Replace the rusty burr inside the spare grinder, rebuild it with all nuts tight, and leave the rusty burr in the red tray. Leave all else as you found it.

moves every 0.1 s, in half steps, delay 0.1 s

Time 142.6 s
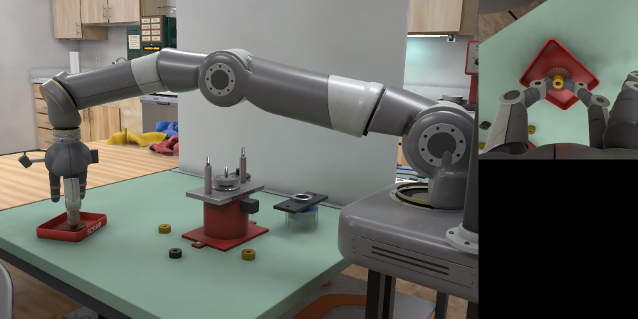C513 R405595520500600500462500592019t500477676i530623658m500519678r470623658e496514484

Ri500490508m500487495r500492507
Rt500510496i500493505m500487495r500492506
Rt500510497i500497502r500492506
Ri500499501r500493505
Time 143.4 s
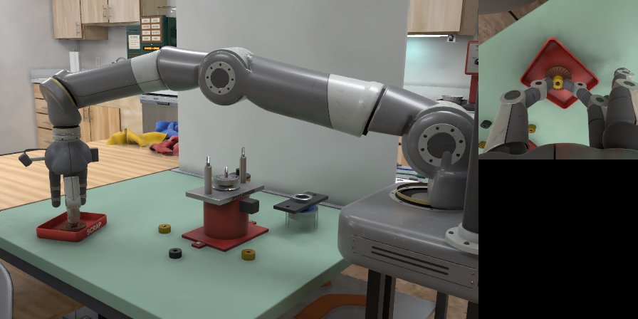C513 R405593520500600500462500592016t500479676i530608670m500518677r470607671e496513484

R536422499500490500500r500500499
R554420499500488500500
R569426497500488500500
R578434497500486500500
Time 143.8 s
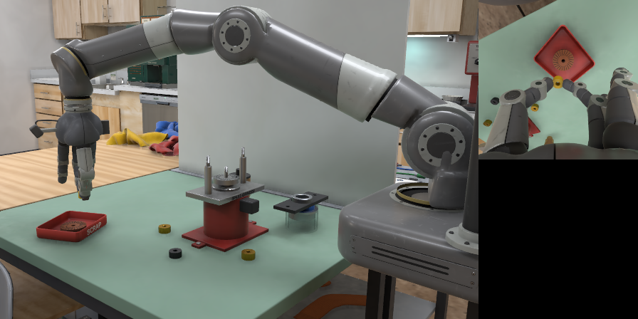C513 R414576519499600500454500589016t500479676i530607671m500518677r470601675e503495483

R588438496499486498500
R600440496499486498500
R609444496499484498500
R615448495499484498500
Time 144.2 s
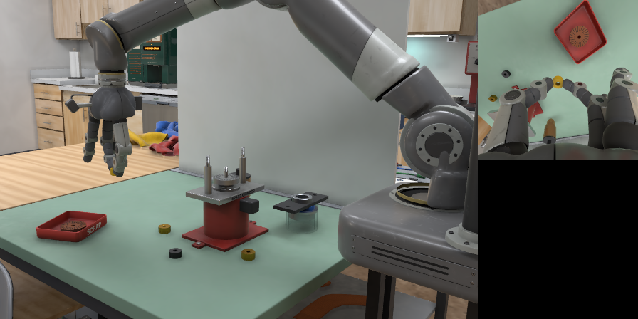C513 R434563518499600500444499583016t500479676i530607671m500518677r470601675e520470479

R618454496499484498500
R618460496500484496500
R618466496500484496500
R620470495499484498500
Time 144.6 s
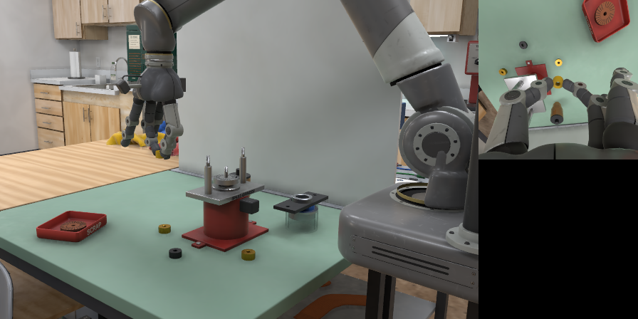C513 R460553517499600501434499575016t500479676i530607671m500518677r470601675e541453474

R622476496499484498500
R621486497498484496500
R600500496498486496500
R569516497498490496500
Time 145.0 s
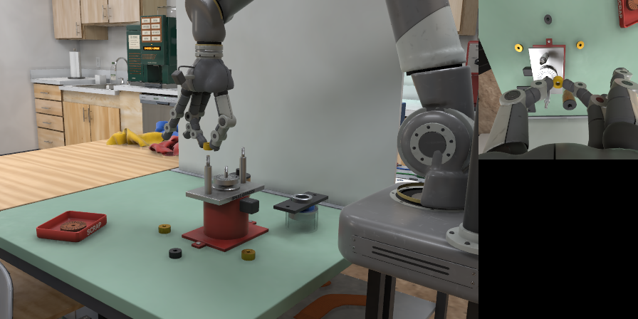C513 R487549516499600500426499567016t500479676i530607671m500518677r470601675e562444466

R538518500501494497500
R514510501
R503502501499500498500
hold
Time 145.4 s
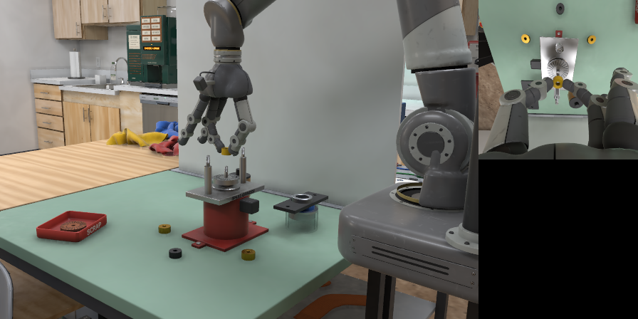C513 R494552516499600500423499564016t500479676i530607671m500518677r470601675e568442463

hold
hold
R500516500
R498534501
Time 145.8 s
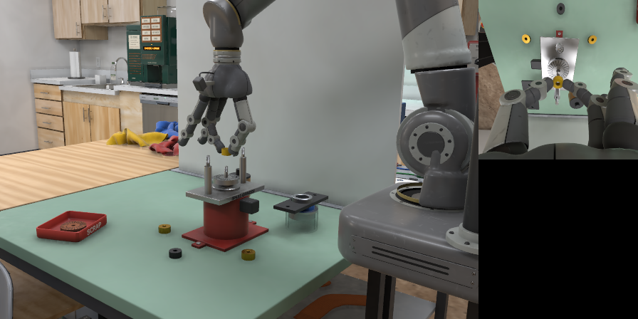C513 R494552516500600500423500564016t500479676i530607671m500518677r470601674e567442463

R497536499
R499528498
R502524499
R500524500
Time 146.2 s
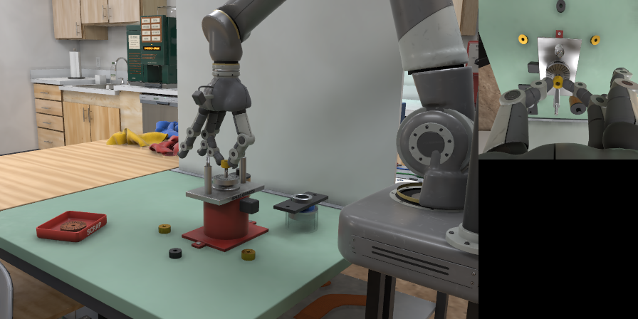C513 R494560516500600500423500564016t500479676i530607671m500518677r470601674e564443465

R500524500
R500522500
R500512500
hold
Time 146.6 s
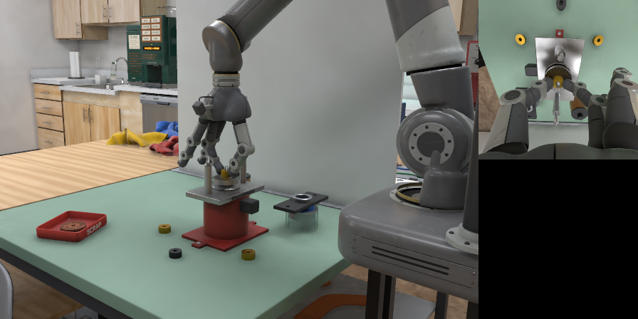C513 R494565516500600500423500564016t500479676i530607671m500518677r470601674e562444467

hold
Rt500507497i500501499m500491497r500506497
Rt500502499i500501500m500497499r500502499
Rt500499500m500501500r500499500
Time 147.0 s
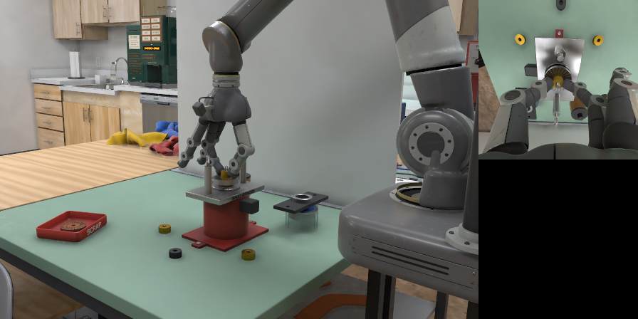C513 R494565516500600500423500564016t500479676i530606672m500518677r470604673e562444467

Rt500498500i500501499m500502500
Rt500497500m500503500r500498501
Rt500496500i500499501m500504500
Rt500494500i500509494m500505500r500512493
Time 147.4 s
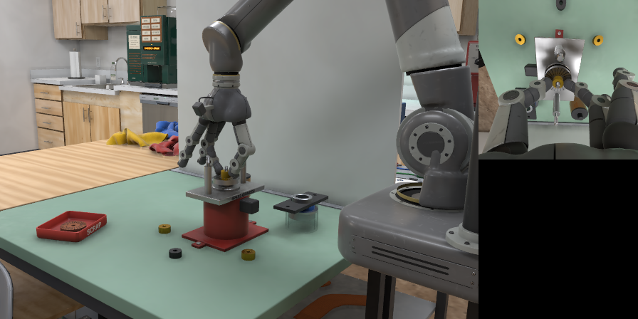C513 R494565516500600500423500564022t500476676i530606671m500521678r470601674e562444467

Rt500496500i500513491m500505500r500515490
Ri500513490r500515489
Ri500509492r500508494
Ri500508493
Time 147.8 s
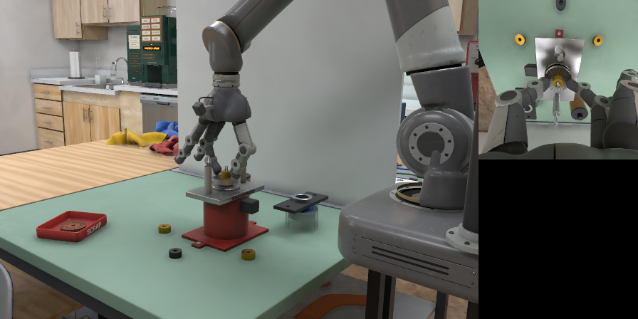C513 R494565516500600500423500564031t500472676i530617664m500526678r470614666e562444467

Ri500505496r500505496
Ri500506494r500505496
Rr500505496
Ri500503497r500505496
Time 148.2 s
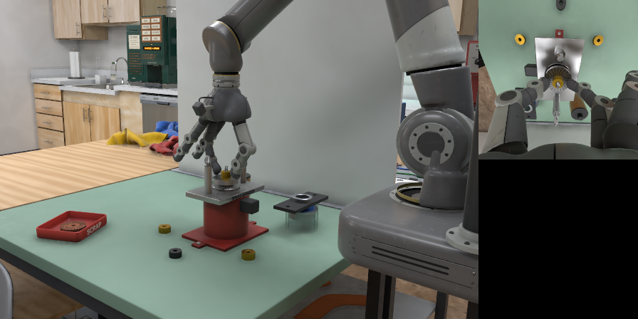C513 R494565516500600500423500564032t500472676i530622659m500526678r470619662e562444467

R500496500r500505496
R500476500
R498452496t500497500m500503500
R485444481r500502498
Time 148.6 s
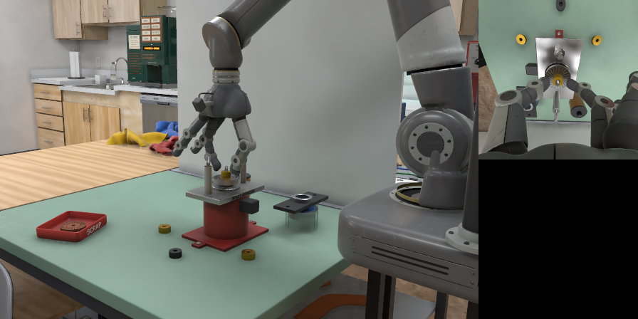C513 R494561516500600500423500564032t500472676i530625657m500526678r470623659e563443466

R468448461
R445462434499498498500
R432480414
R427514410500498500500
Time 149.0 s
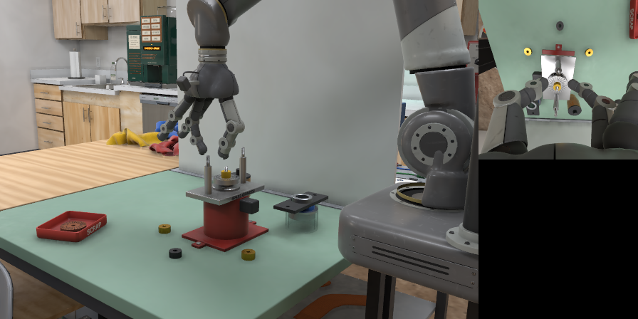C513 R485551505500600500423500563037t500469676i530625657m500529678r470623659e565442463

R433550418500498500500
R447584435500498500500
R462606454
R476616472499498503500e433526511
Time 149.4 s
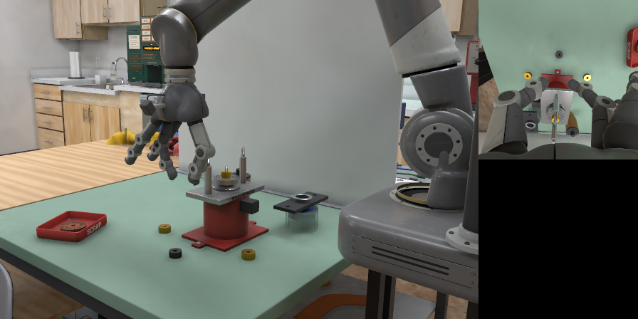C513 R471564488501600500422501562037t500469676i530625657m500529678r470623659e555445463

R487614484
R496594493499498503500
R500566500
R503534501
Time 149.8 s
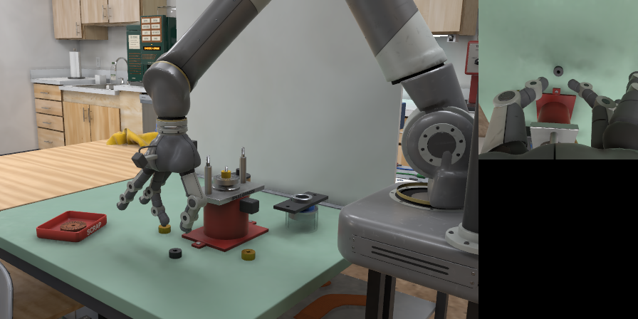C513 R468586485501600500421501561037t500469676i530625657m500529678r470623659e541451466

hold
hold
hold
R498522501
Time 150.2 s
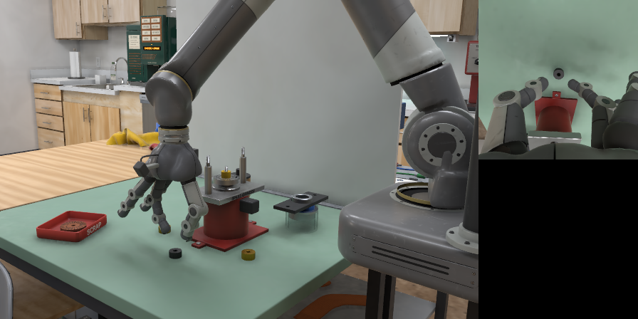C513 R469589485500600500421500561037t500469676i530625657m500529678r470623659e539452467

R498544501
R498552501
R500544500t500504500m500496500r500502498
R503524501t500505500m500490500
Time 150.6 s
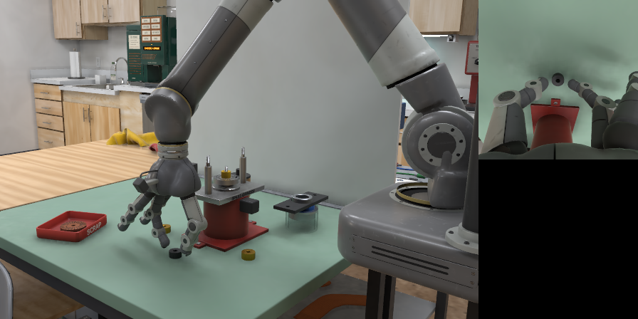C513 R468598485500600500421500561037t500469676i530625657m500529678r470623659e534455469

Rt500505500
R500502500t500505500m500496500
Rt500505500m500497500
Rt500505500
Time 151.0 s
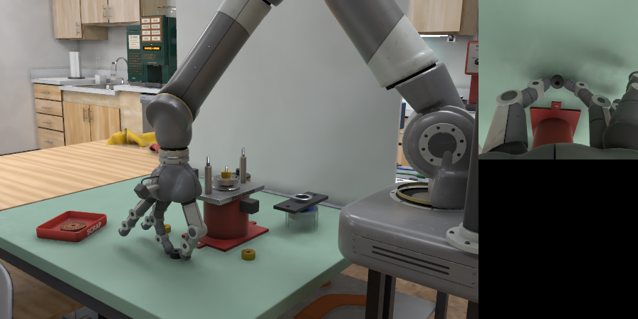C513 R469599485500600500421500561024t500474676i530625657m500521678r470622660e533457469

Rt500501500m500499500
Rt500503499i500498502m500494498r500502498
Rt500507498i500493506m500488496r500498502
Rt500510497i500493506m500486495r500494505
Ri500492506r500491507
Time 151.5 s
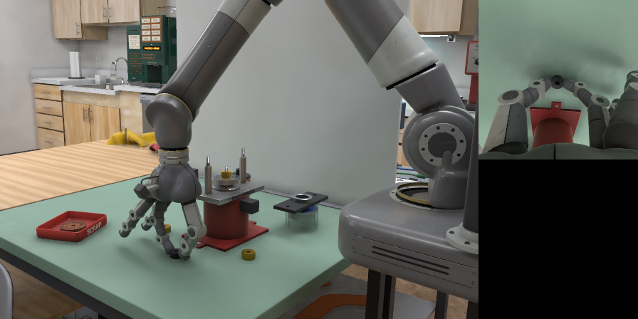C513 R469599485500600500421500561020t500475676i530621660m500518677r470620661e533457469

Rt500510497i500492506r500491506
Ri500492506m500487496r500494504
Ri500492505r500498501
Ri500492505r500501499
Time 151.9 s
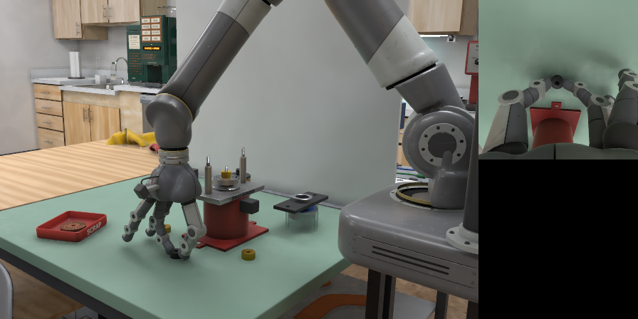C513 R469599485500600500421500561019t500476676i530612667m500518678r470606672e533457469

R499496503500498500500i500492505
R499470503500488500500i500492505
R501434502501478502500t500510497i500492505m500487495
R504400503501464502500
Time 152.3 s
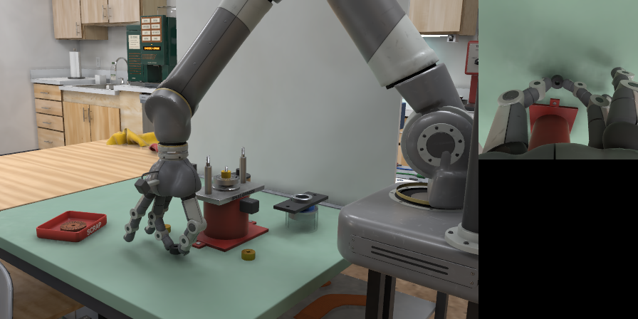C513 R468595485500600500417500556019t500476676i530602673m500518678r470602674e534456469

R506382508502452499500
R510374515501448497500
R517374518499448498500
R525376530499448498500i500501499
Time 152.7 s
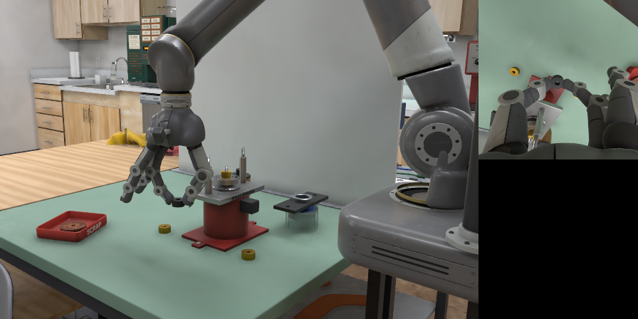C513 R470569487499600501403499524019t500476676i530598676m500518678r470602674e549447466

R534384543499446498500
R549404562499446498500
R564432577499448498500i500498500
R572474588501448497500
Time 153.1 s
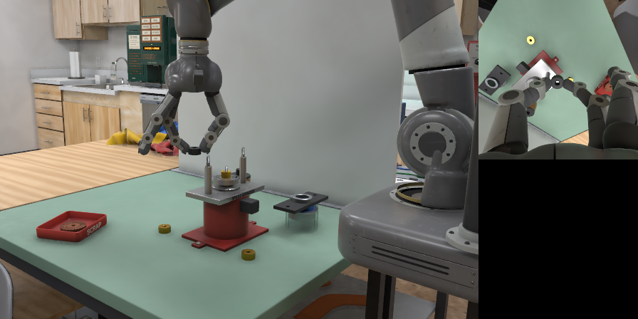C513 R479546498499600500401499483019t500476676i530599675m500518678r470602674e564442462

R573512590501450497500i500496501
R555534568499460498500
R533538541499472498500
R514526518502486499500
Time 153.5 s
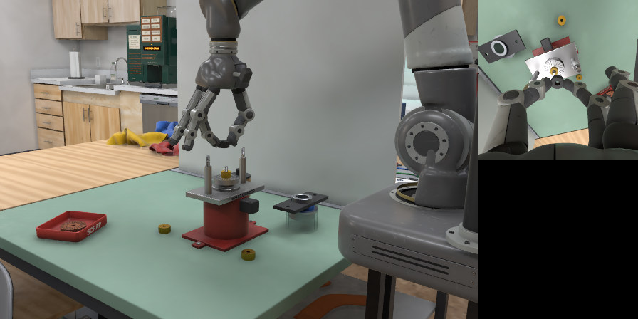C513 R493548515499600499413499451019t500476676i530594676m500518678r470602674e569442463

hold
hold
R500498500
R500502500
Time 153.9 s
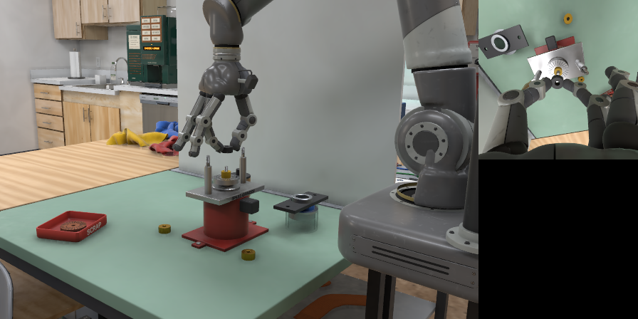C513 R494551516500600500415500448019t500476676i530594676m500518678r470602674e568442464

R499520498
R499536498
R499538498
R499530498
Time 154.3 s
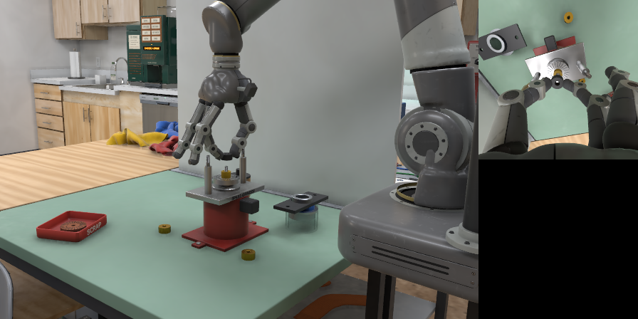C513 R494556516500600500415500448019t500476676i530594676m500518678r470602674e567442465

R499524498
R500522500
hold
R502504499
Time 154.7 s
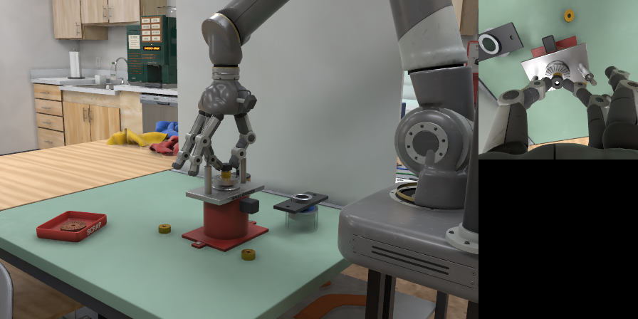C513 R494561516500600500415500448019t500476676i530594676m500518678r470602674e565443467

hold
hold
R500504500500542500500
R501504502500584500500
R501504502499596498500
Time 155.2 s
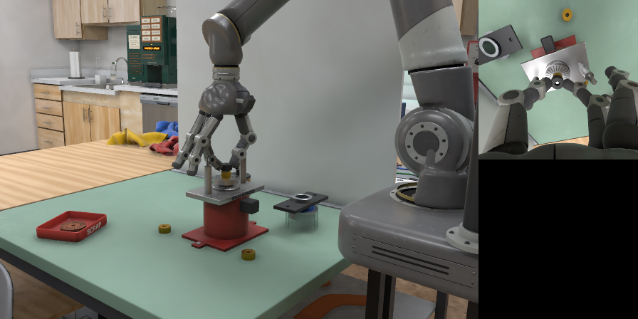C513 R494561516500600500409500459019t500476676i530594676m500518678r470602674e565443467

R501504502500598500500
R503504501500600500500
R503504501500600500500
R503504501498598501500
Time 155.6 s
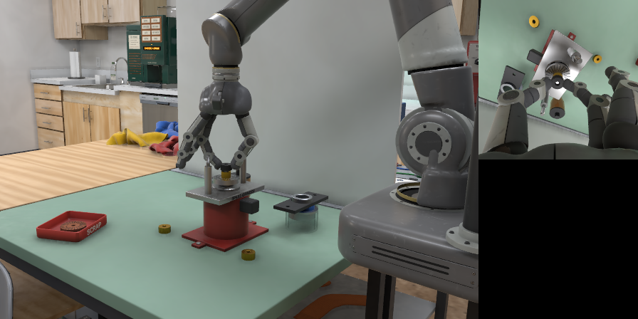C513 R494561516500600501405500532019t500476676i530594676m500518678r470602674e564443466

R503504501498598501500
R503504501500600500500
R503504501500600500500
R504504498500598500500t500507498m500489496r500504497
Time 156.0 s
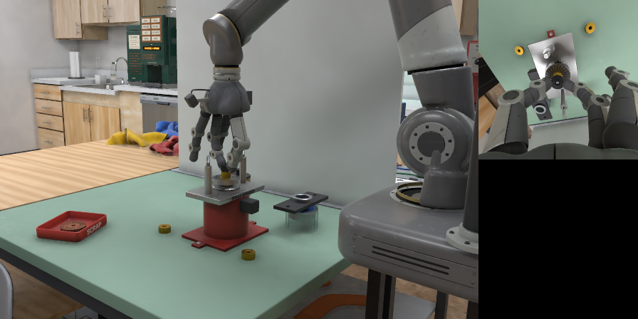C513 R494561516500600500452500588019t500476676i530594676m500518678r470602674e564443466

R504504498500598500500t500502499m500496499r500502499
R502504499500596500500t500499500m500501500r500501500
R502504499500564500500t500498500m500502500
R502502499499518498500t500496500m500503500
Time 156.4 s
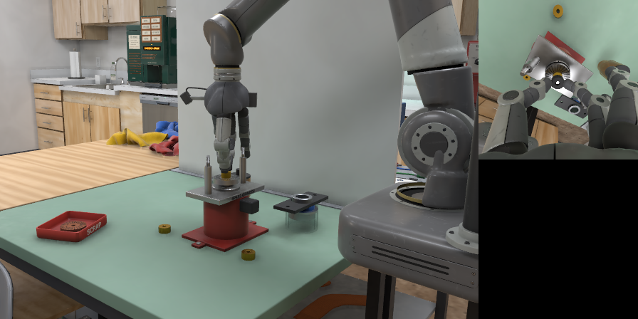C513 R494561516500600500524500597021t500476676i530594676m500520678r470602674e563443465

R500500500500466500500t500495500m500503500r500499500
R497500499500426500500t500495500i500514493m500506500r500511493
R499500498500408500500t500498500i500517491m500505500r500517488
R499500498500404500500i500521488r500517488
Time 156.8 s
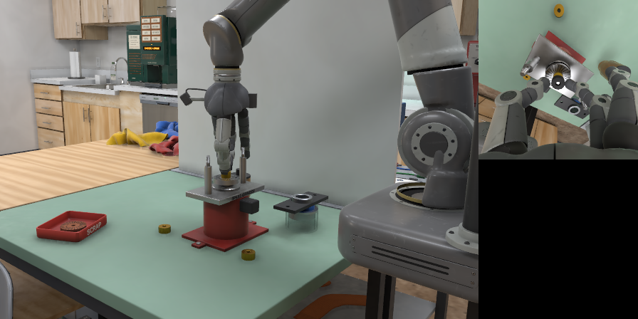C513 R494562516500600500506500600029t500471676i530597675m500524678r470603673e563443465

R500500500500404500500i500515490r500512490
R500500500500404500500i500512491r500508493
R501502502500404500500i500509493
R500502500500402500500
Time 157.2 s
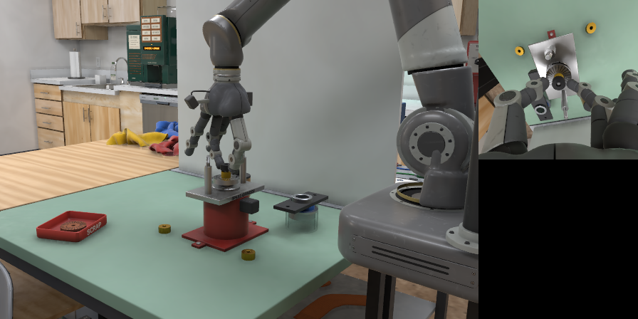C513 R494562515500600500437500578033t500471676i530618662m500527678r470620662e564443466

R500500500499404498500r500505496
R500500500499404498500
R500500500500404500500t500502500m500497500
R500502500500404500500t500505500m500495500
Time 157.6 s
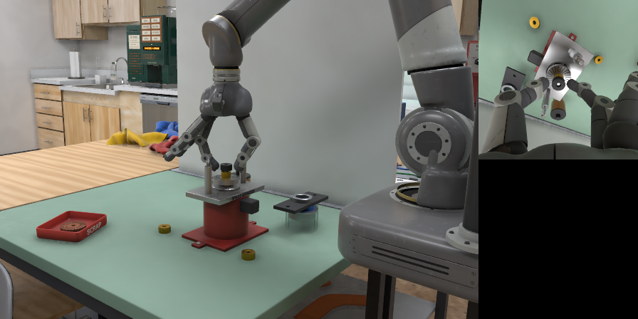C513 R494562515500600500401500514033t500471676i530625657m500527678r470623658e564443467

R500502500500404500500m500495500
R500500500500430500500t500505500m500495500
R501500502500470500500t500505500m500496500
Rt500502500m500496499r500499501
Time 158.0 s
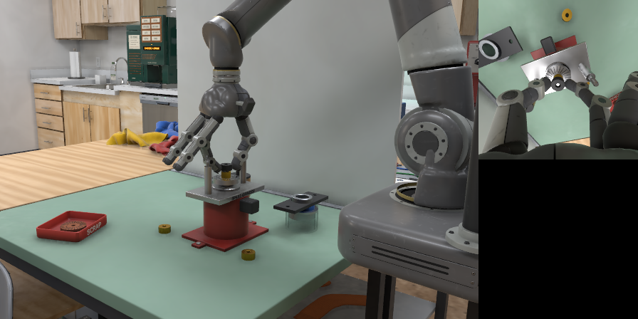C513 R494562516500600500414500450024t500475676i530625657m500522678r470625657e565443468

R500500500t500505499i500497502m500491497r500497503
Rt500508497i500493506m500486495r500493506
R500500500500528500500t500513495i500492506m500480492r500491507
R500500500500568500500i500492506m500479491r500492507
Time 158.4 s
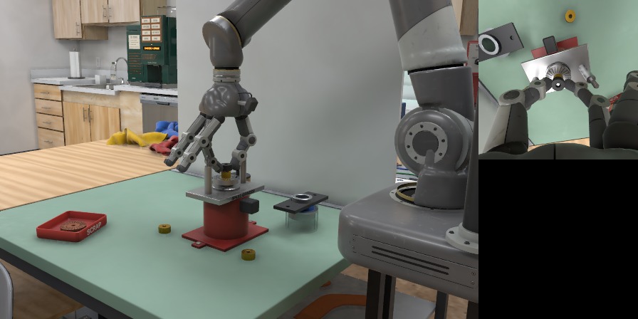C513 R494562515500600500415500448020t500477676i530621660m500520678r470622660e565443468

R502500499500590500500t500514495i500492506m500478491r500492506
R502500499500596500500i500492505r500492505
R502498499500598500500t500514495i500492505m500477491r500492505
R502498499500598500500i500492505m500478491r500492505
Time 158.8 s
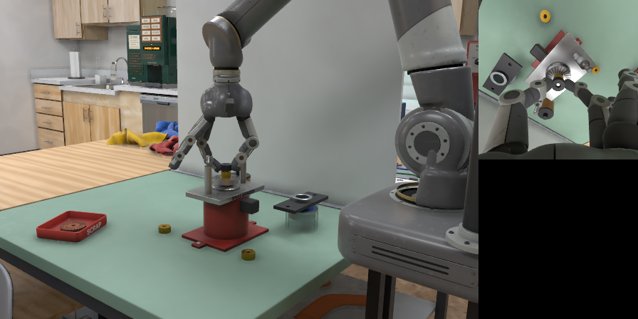C513 R494562515500600500400500506018t500478675i530612667m500520678r470611668e564443467

R502500499500598500500t500513495i500492505r500492505
R502500499500598500500i500492505m500479491r500492504
R502500499500598500500t500512496i500492504m500479492
R502500499500596500500
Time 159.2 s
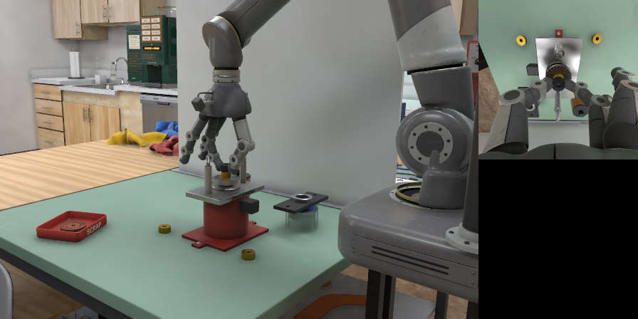C513 R494562516500600500432500573018t500478675i530602673m500520678r470602673e564443466

R502500499500596500500t500511496m500481493r500496502
R502500499500598500500t500505498i500501500m500491497r500499501
R502500499500598500500t500499500i500503499m500499500r500501500
R502500499500578500500t500498500m500501500r500502499
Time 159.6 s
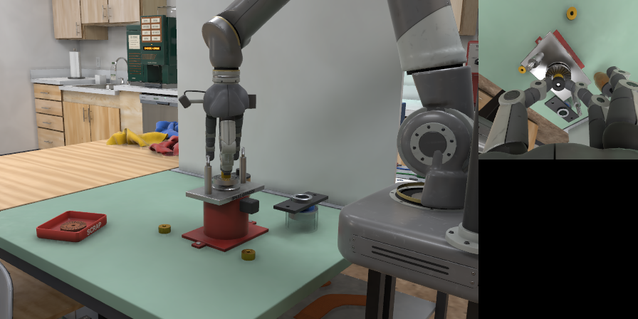C513 R494562516500600500499500600019t500478675i530597675m500520678r470597675e563443465

Rt500497500m500503500
R502500499498486501500t500496500m500503500
R502500499500440500500t500495500i500508495m500505500r500509495
R500500500500412500500i500515491r500516490
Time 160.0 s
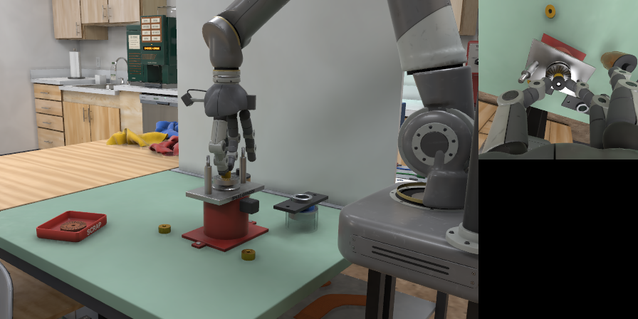C513 R494562515500600500528500596025t500475676i530599675m500523678r470599675e563443465

R500500500500404500500i500519487r500516490
R501500502500404500500i500515489r500516489
R500498500500404500500i500511491r500511491
R500498500500404500500r500508494
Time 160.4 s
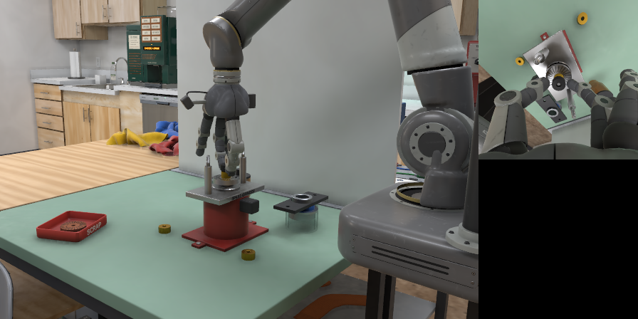C513 R494562515500600500459500591033t500471676i530617663m500527678r470616664e564443466

R500500500500404500500i500504497r500504496
R500500500500404500500i500502498
R500500500500404500500i500501499
R500500500500404500500r500501499
